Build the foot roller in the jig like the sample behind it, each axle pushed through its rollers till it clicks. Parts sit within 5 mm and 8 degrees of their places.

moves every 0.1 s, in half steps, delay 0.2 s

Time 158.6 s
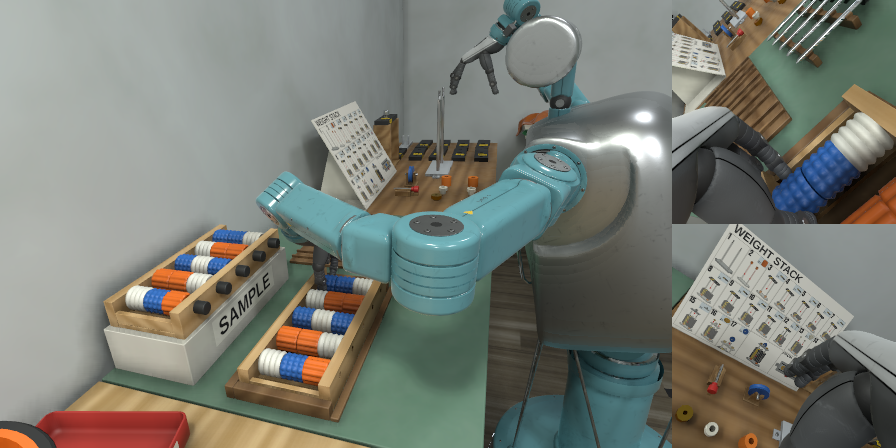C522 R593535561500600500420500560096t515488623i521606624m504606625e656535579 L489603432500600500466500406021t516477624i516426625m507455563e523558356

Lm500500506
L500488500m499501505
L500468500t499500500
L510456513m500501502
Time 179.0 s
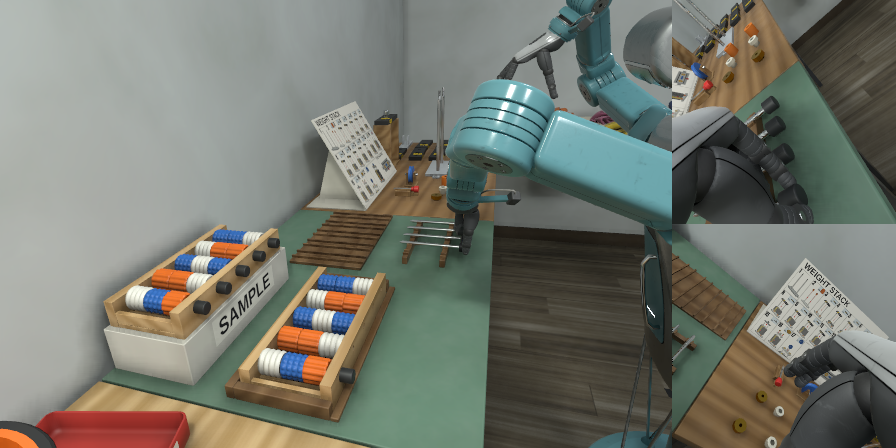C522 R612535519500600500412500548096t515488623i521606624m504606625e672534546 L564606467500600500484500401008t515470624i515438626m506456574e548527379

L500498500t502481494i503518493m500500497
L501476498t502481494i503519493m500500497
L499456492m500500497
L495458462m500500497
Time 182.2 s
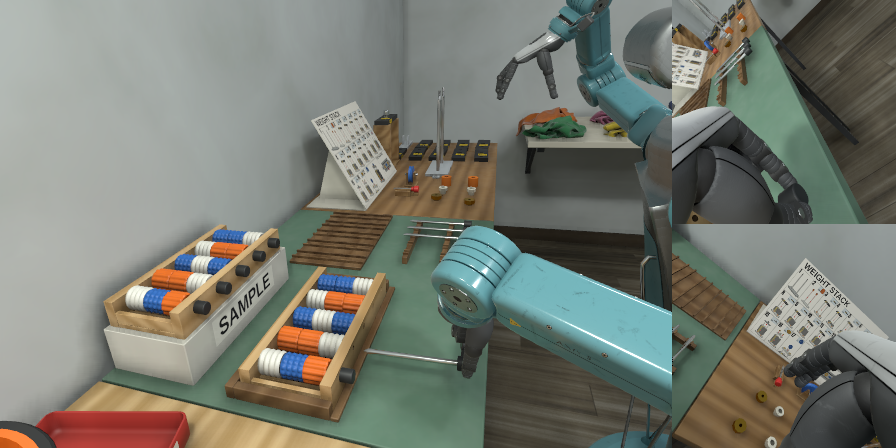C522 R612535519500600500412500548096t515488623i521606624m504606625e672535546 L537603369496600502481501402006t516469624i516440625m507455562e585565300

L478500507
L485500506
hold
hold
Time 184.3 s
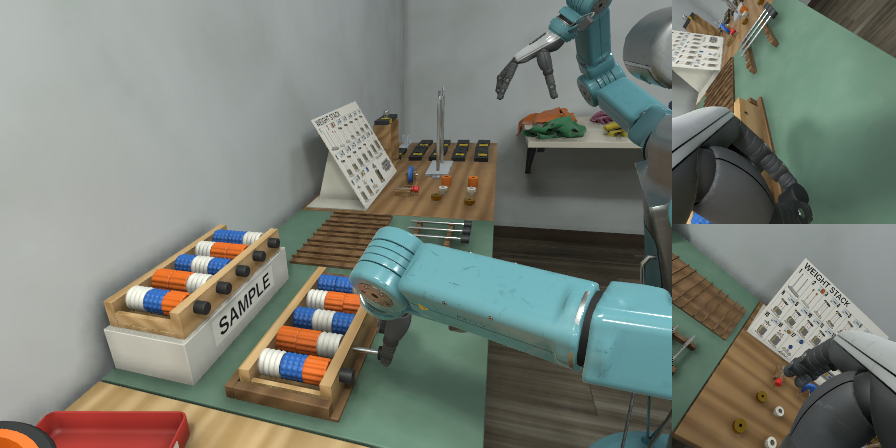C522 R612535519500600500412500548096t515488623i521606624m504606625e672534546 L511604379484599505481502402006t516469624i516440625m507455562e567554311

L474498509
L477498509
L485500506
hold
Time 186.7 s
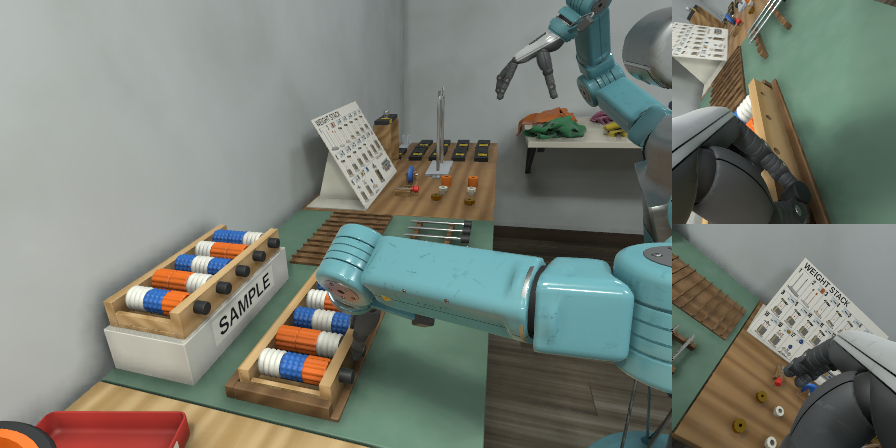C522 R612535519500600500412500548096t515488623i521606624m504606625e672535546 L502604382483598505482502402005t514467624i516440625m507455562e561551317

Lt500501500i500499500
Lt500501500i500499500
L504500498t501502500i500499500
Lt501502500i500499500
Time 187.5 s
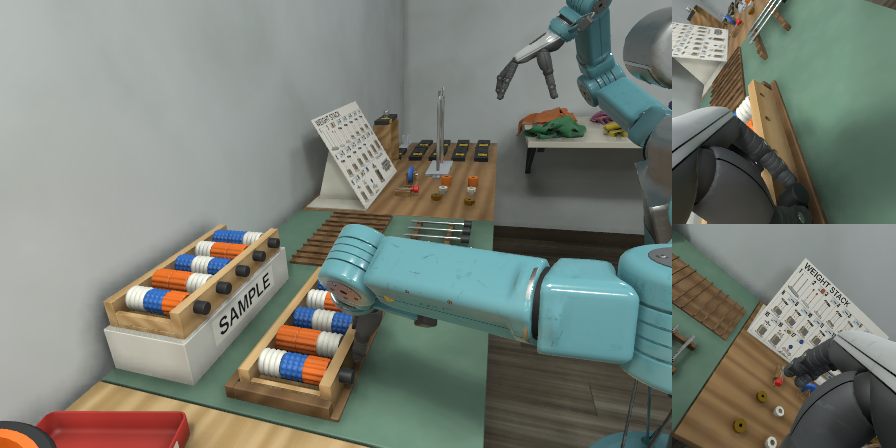C522 R612535519500600500412500548096t515488623i521606624m504606625e672535546 L503604382483598505482502402011t514472624i516436626m507455563e561551316

L500496500m499500506
L502478501
L509460508498500499500m500501503
L528464535498500496500
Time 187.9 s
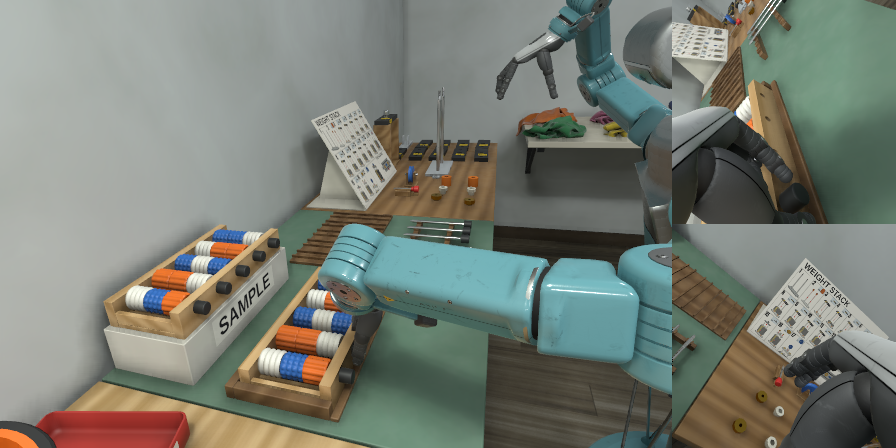C522 R612535519500600500412500548096t515488623i521606624m504606625e672535546 L502604382483598505482502402019t515477624i515429625m507456571e561551316

L547476566m500500501
L556490582498500496500
L560498587500500494500
L560502587500500494500e480480527
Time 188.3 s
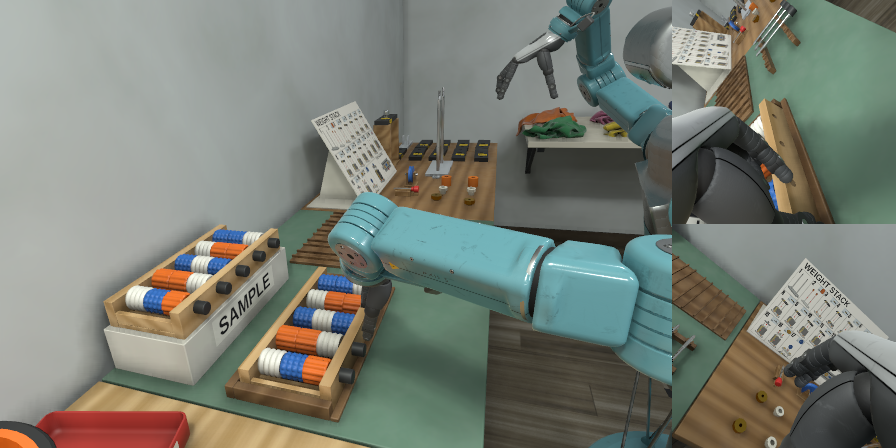C522 R612535518500600500412500548096t515488623i521606624m504606625e672535546 L507597387485599505482502402019t515477624i515430626m506457573e561549317

L560502587e477474533
L560500590500500497500e474474540
L560502590500500494500e473474550
L560502587500500494500e473468556
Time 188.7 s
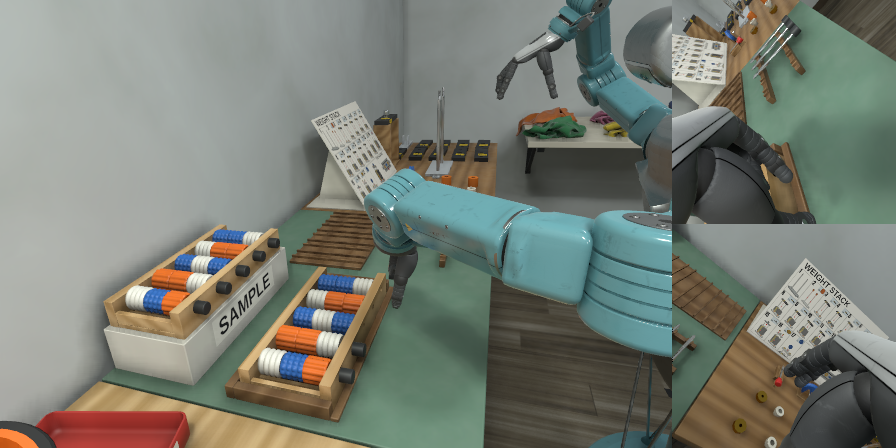C522 R612534518500600500412500548096t515488623i521606624m504606625e672534546 L521597408488599503482501402019t515477624i515430626m506456574e557545323

L560500587500500494500e474466565
L560500587e476468569
L558502589498498496500e478468578
L558500589500498494500e483466585
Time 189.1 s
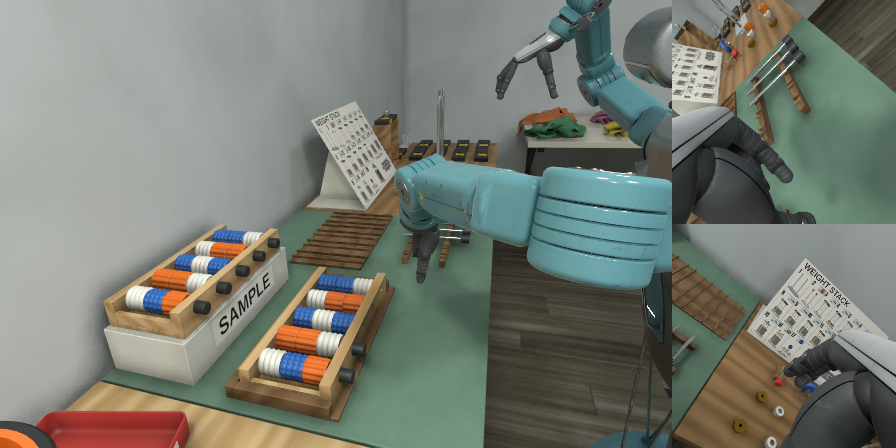C522 R612534518500600500412500548096t515488623i521606624m504606625e672534546 L534597427491600502482501402019t515477624i515430626m506456574e551538335

L560500587e489468585
L560502587501500496500e495468593
L560502587500500494500
L558502589498500496500
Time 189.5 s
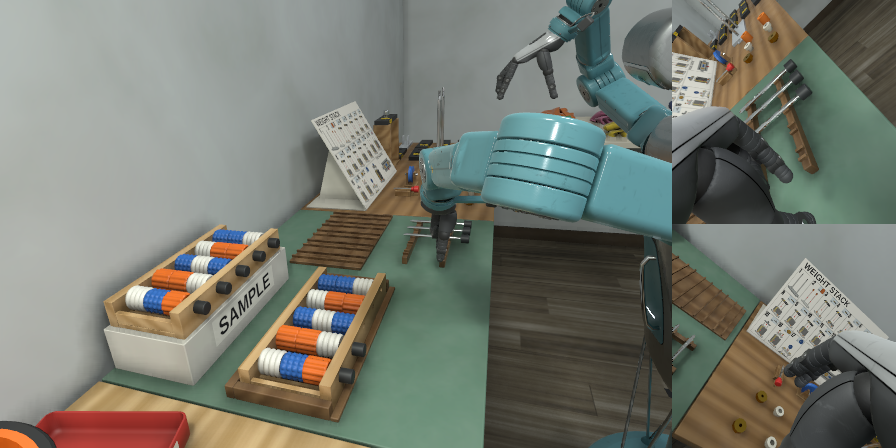C522 R612535519500600500412500548096t515488623i521606624m504606625e672535546 L546597444494600501483500401019t515477624i515430626m506456574e547531353

L558502586500500497500
L552500578501500496500e514488583
L542500565e517490572
L531500547500500497500
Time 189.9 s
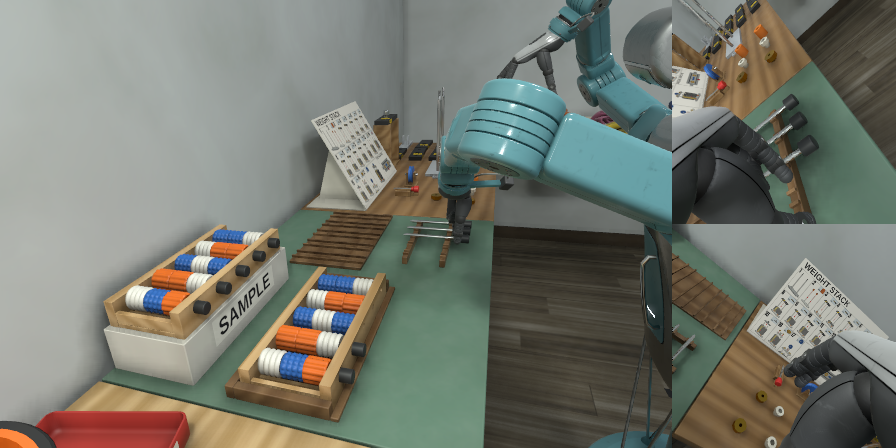C522 R612535519500600500412500548096t515488623i521606624m504606625e672535546 L560598466498600500483499401019t515477624i515430626m506456574e548526375

L523500532
L511500518
hold
hold
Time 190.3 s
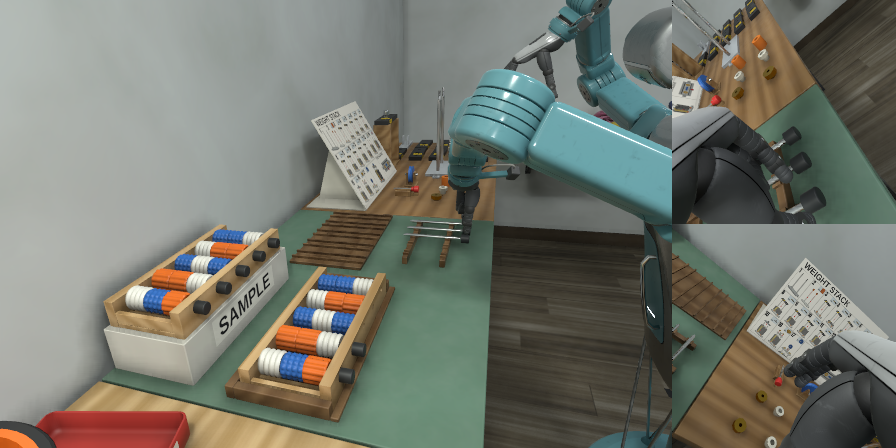C522 R612535519500600500412500548096t515488623i521606624m504606625e672535546 L568598477500600499483499401019t515477624i515430626m506456574e551525387

hold
hold
L500518497500498500500
L501536496
L500542497
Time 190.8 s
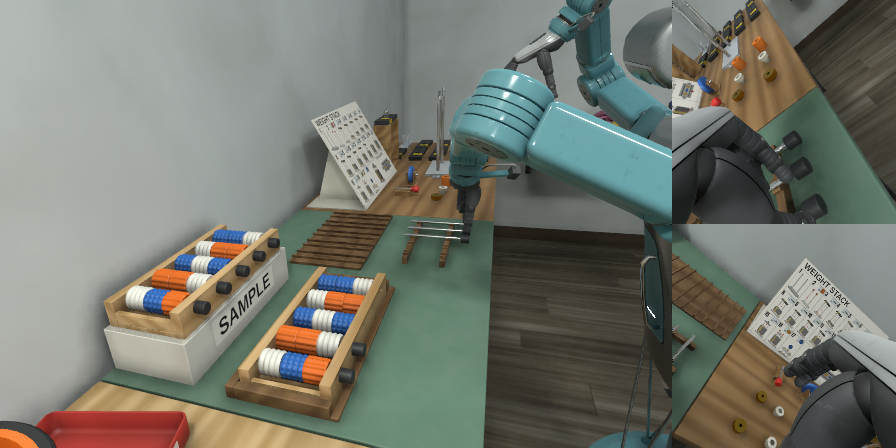C522 R612535519500600500412500548096t515488623i521606624m504606625e672535546 L568598478500600500483499401019t515477624i515430626m506456574e551525388

L500536500
L500520500
hold
L500500500
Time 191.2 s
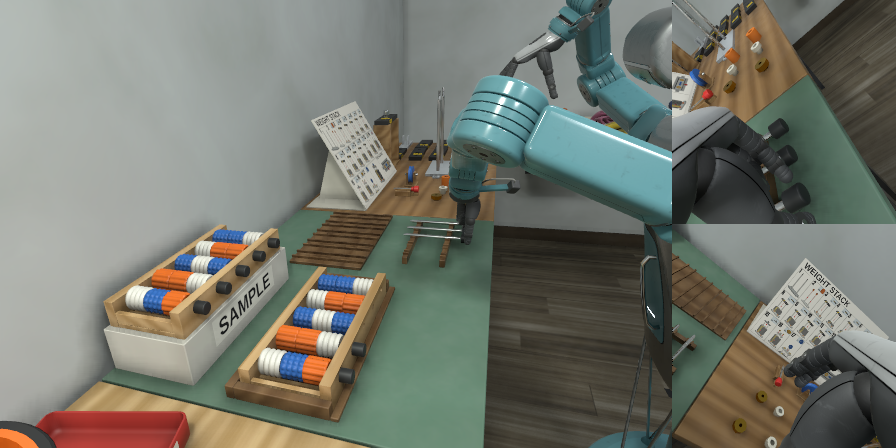C522 R612535519500600500412500548096t515488623i521606624m504606625e672535546 L568606477500600500484500401019t515477624i515430626m506456574e550527389

hold
Lt500498500i500503500
L500500500t500496500i500505500
Li500505500
Lt500497501i500506500
Lt500497501i500506500
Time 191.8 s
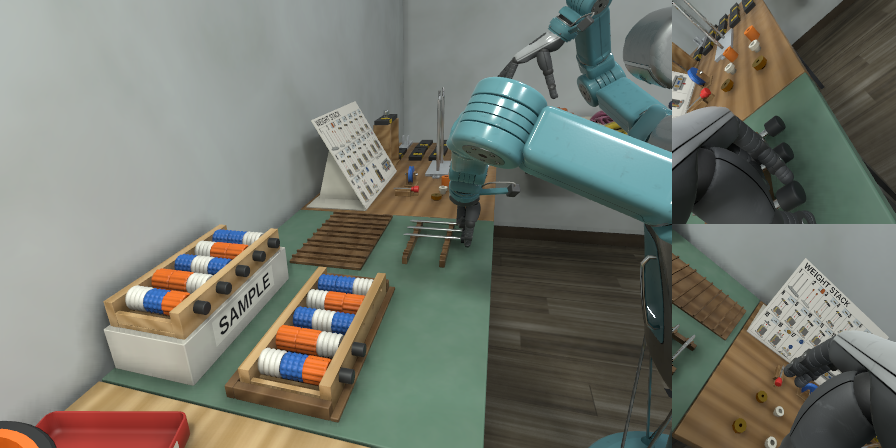C522 R612535519500600500412500548096t515488623i521606624m504606625e672535546 L568607477500600500484499401016t515475624i515432626m506456574e550528390

Lt500496500i500506500
Lt500494500i500501500
Lt500494499
Lt500497499i501507498
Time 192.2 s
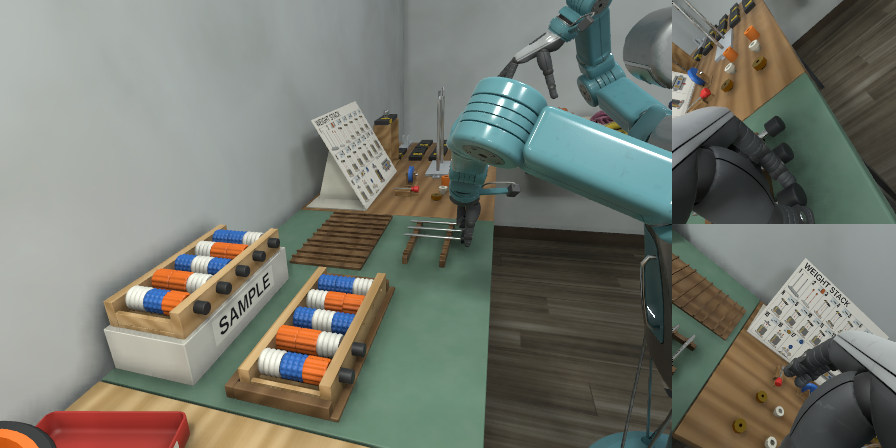C522 R612535519500600500412500548096t515488623i521606624m504606625e672535546 L568607477500600500484500401009t515471625i515437626m506456574e550528390

Lt500491497i502515496m500500498
Lt501484494i503522492m500500497
Lt502481494i504522492m500500497
L498496499i504521492m500500497
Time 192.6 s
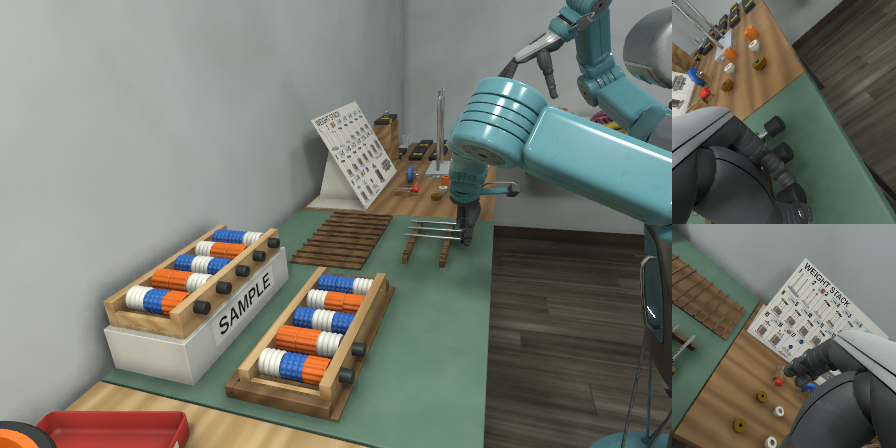C522 R612535519500600500412500548096t515488623i521606624m504606625e672535546 L568607477500600500484500401007t515469624i516438626m506456574e550528390

L498478499m500500497e503486490
L501458493m500500497e506478484
L497456466502500501500m500500497
L492466435
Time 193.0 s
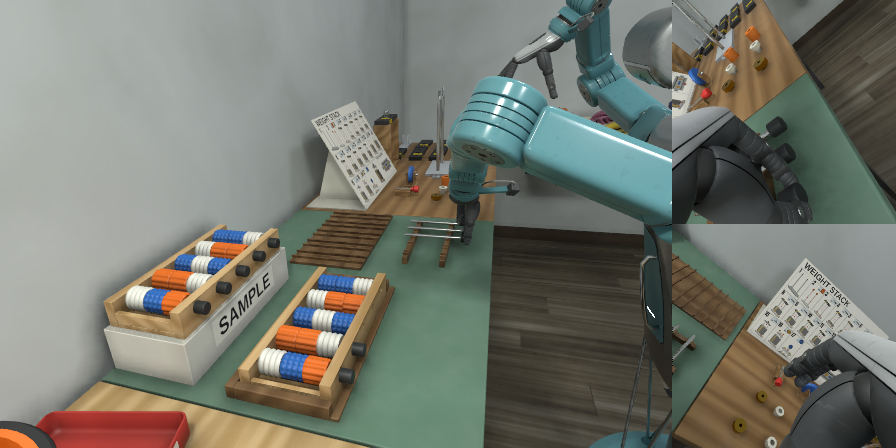C522 R612535519500600500412500548096t515488623i521606624m504606625e672535546 L568605477500600500484500401005t516468624i517440626m506456570e550527389

L488482412502502501500m500500497
L488496400e496490402
L489504396499502502500t502481493m500500497e496506394
L487502395500502503500e495530385
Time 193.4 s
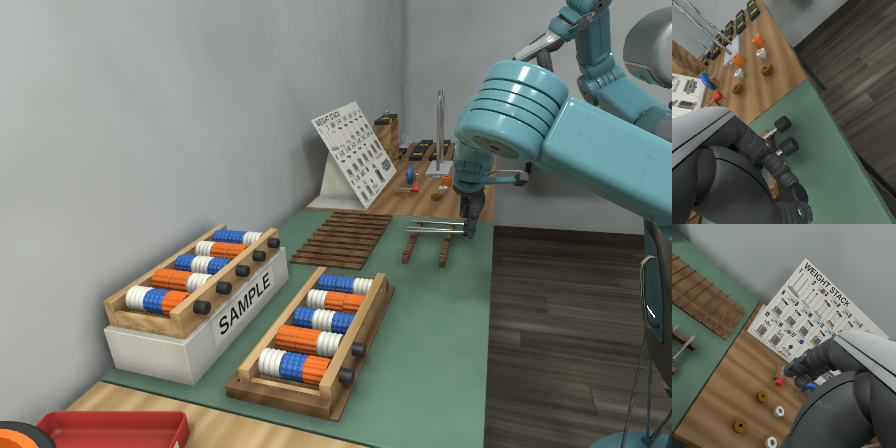C522 R612535519500600500412500548096t515488623i521606624m504606625e672535546 L567598467499600501484501401005t516468624i517440626m506456567e550523375

L487502395500502503500e498548378
L487504395m500499499e508558376
L481504395499502502500e523558380
L476506396
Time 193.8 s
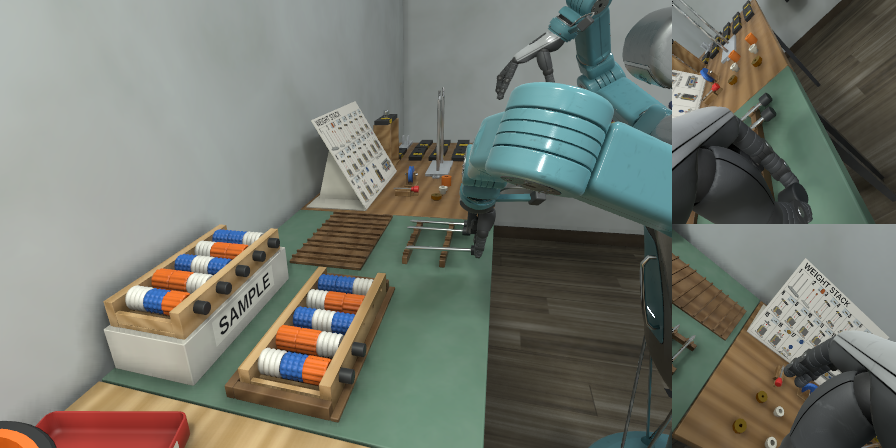C522 R612535518500600500412500548096t515488623i521606624m504606625e672535546 L564598442497600502482501402005t516468624i517440626m506456564e549528350

L474508397
L470508399
L465508399
L462510400
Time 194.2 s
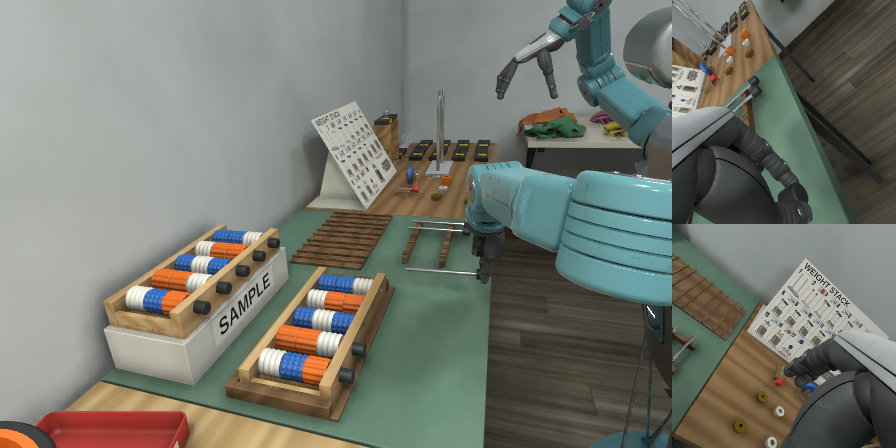C522 R612534518500600500412500548096t515488623i521606624m504606625e672535546 L560599422496600502482502402006t516468624i517440626m506455563e557541325

L461510401499500502500t503482494
L462510405
L469508416
L473508430
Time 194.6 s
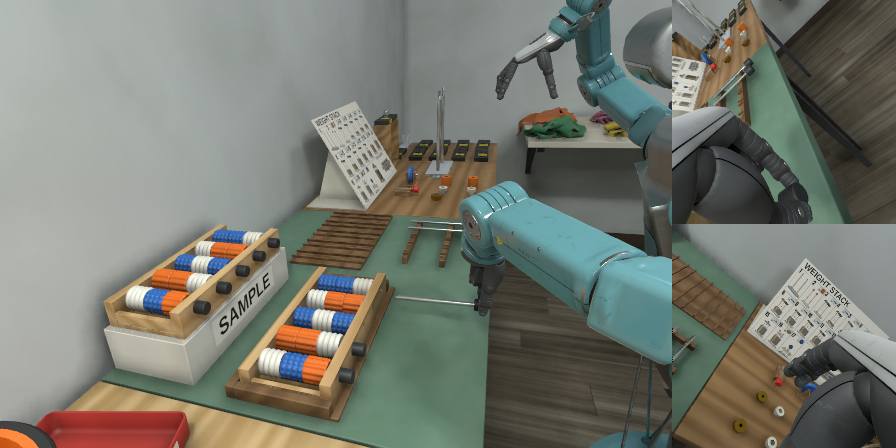C522 R612535519500600500412500548096t515488623i521606624m504606625e672535546 L552601398496600503482502402006t516468624i517440626m506455563e571556307

L477506449
L486504467
L493500484
hold
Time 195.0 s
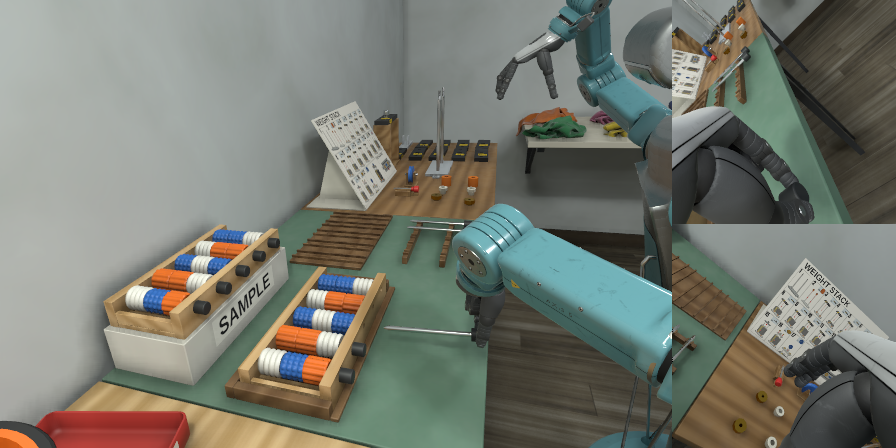C522 R612535519500600500412500548096t515488623i521606624m504606625e672535546 L546603383496600502482502402006t517468624i517440626m506455563e581563301

hold
L500500500
L499500502
L488498508
